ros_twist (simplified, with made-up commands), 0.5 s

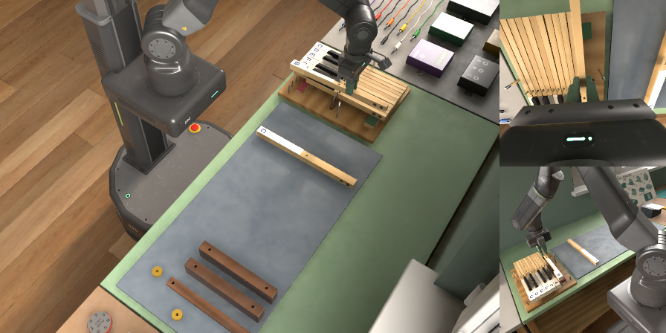R 533 243 111, 5 0 -100, 1 -100 1, 12. Base. Camera 918 -766 1258, -33 45 -83, 81 59 -1

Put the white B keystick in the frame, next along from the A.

twist: {linear: {x: -0.001, y: 0.000, z: -0.003}, angular: {x: 0.00, y: 0.00, z: 0.00}}
gripper: {position: 0.000}
cmd_vel: {linear: {x: 0.000, y: 0.000}, angular: {z: 0.000}}
